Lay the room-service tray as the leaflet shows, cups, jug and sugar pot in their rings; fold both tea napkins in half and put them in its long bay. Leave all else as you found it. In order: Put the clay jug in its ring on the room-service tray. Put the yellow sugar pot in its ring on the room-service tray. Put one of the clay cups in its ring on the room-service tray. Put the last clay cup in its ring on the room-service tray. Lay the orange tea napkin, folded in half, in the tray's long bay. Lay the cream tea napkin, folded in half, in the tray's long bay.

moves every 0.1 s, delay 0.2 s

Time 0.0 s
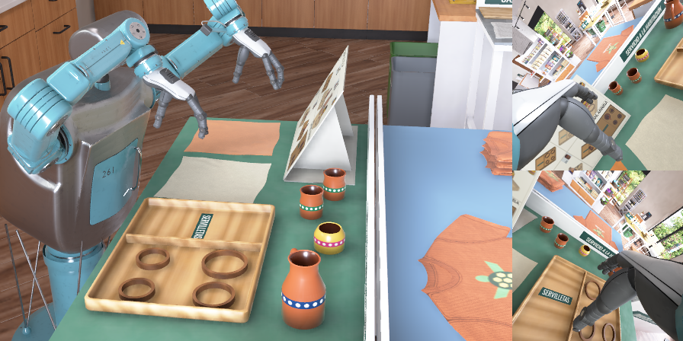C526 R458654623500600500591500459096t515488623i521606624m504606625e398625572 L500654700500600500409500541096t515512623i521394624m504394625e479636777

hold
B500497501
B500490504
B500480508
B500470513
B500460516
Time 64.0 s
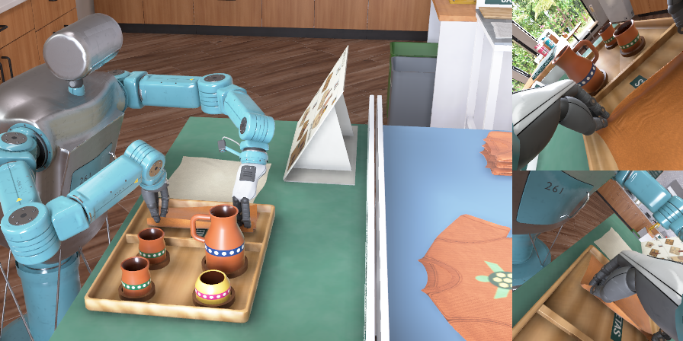C526 R441711619500600500514500599000t513545623i520555626m504561623e391677545 L493711611500600500515500599000t515463624i525455624m504454625e473663700

Rt502483502i501510500m500505502 L499501494t500509501i497481502m499485501
R499500498500500500500t502482502i500511500m500504502 Lt502512501i499480502m500482501
R500499500e499496499 L501499500i499485500m500489500
R500498500t500495500i500503500m500501500 L501498500t500504500i499494499
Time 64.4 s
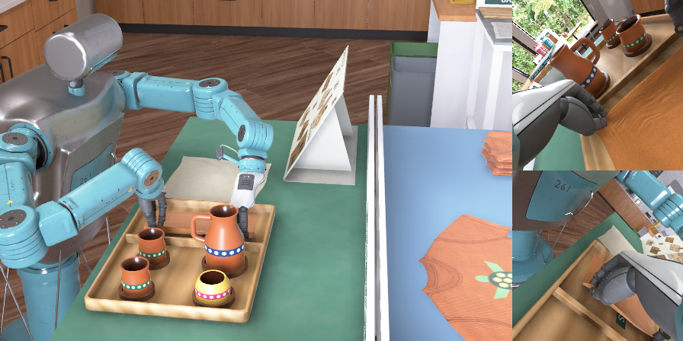C526 R440712614500600500514500599013t515535624i521561625m504565625e388678544 L492712607500600500515500599009t515466624i522443626m504442625e471664696

Rt500499500 L500498500i499499499
hold
hold
hold
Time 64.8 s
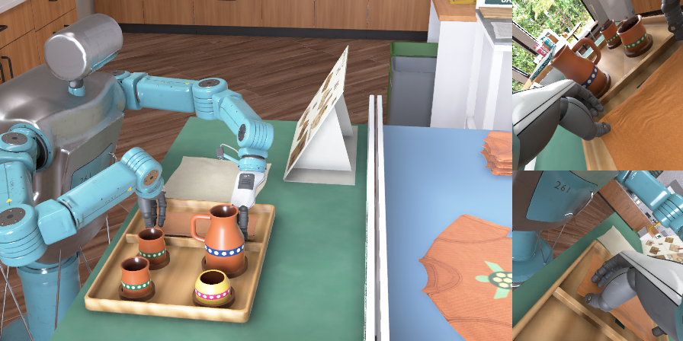C526 R440712614500600500514500599024t515527624i521566625m504566625e388676544 L492712607500600500515500599025t515473624i521433625m504433625e471664696

hold
hold
R501500501 L500500501
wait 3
R499494500 L500495500
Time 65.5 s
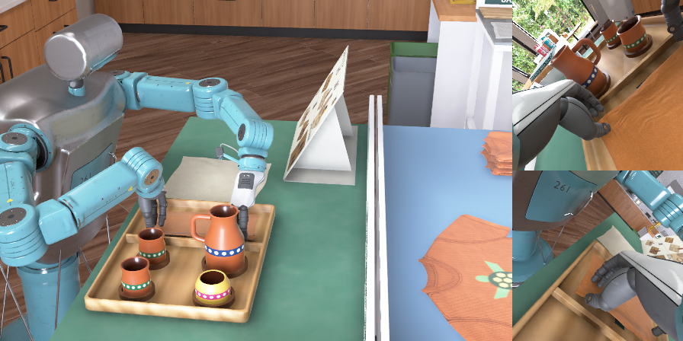C526 R441712615500600500514500599024t515527624i521566625m504566625e389677544 L492712607500600500515501599025t515473624i521433625m504433625e471664696

R500487502t500497500i500503500m500503500 L500488502t500503500i500497500m500497500
R501478509t500492500i500509500m500509500 L501478509t500509500i500491500m500491500
R503473519t500487500i500514500m500514500 L503472519t500514500i500486500m500486500
R504475533t500485500i500514500m500515500 L505474532t500514500i500486500m500486500
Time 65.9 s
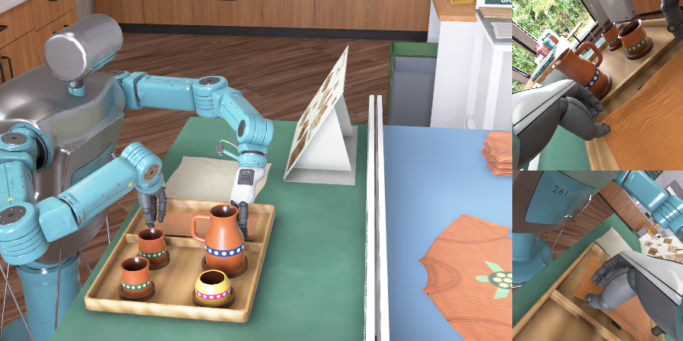C526 R441707616500600500514500599031t515524624i521570625m504570625e390675544 L492707609500600500515500599032t515476624i521430625m504430625e472661698

R505481543 L505481542t500510500e512485543
R506489549500501500500 L505490548501501500500
R506496551t500498500e539491524 L504496549501502500500
R505502552501502500500i500501500e538493527 L504502548
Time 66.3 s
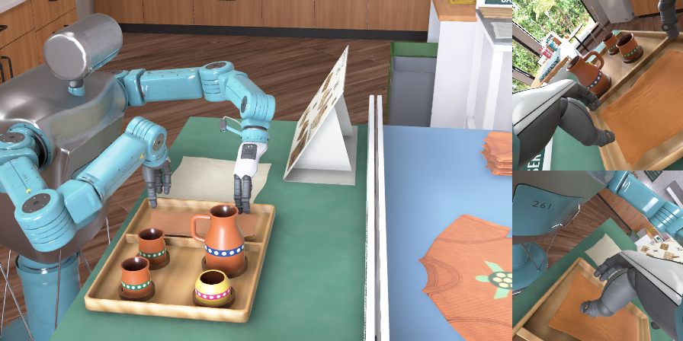C526 R443698633500600499514501599059t515510624i521583625m504584625e405670551 L494698625501600500515500599059t515490624i521416625m504416625e476656715

R505504552501502500500e536494530 L504504548500502501500
R504504552501502499500 L503504549500502501500
R505505551500502499500 L503505549500502501500
R505505551500502500500 L503505548501502500500e495505541
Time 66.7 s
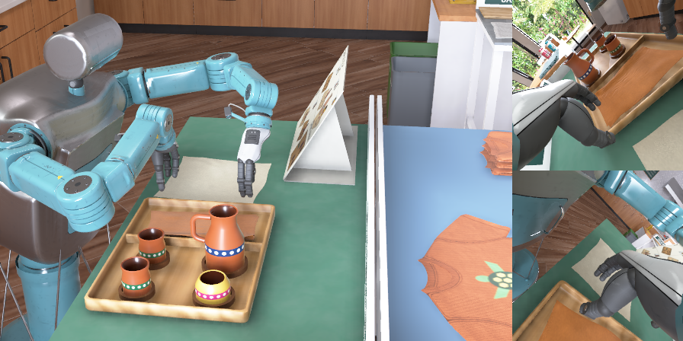C526 R445699655500600499517501599060t515509624i521584625m504584625e421667565 L496699646500600500518500598060t515491624i521416625m504416625e478657735

R505505551501502500500 L503505548501502500500e492503540
R504505551501502499500 L503504548500502500500e490504539
R505505550500502499500 L503504548500502501500e488506538
R505504547500502500500 L503505544501502501500e487506534
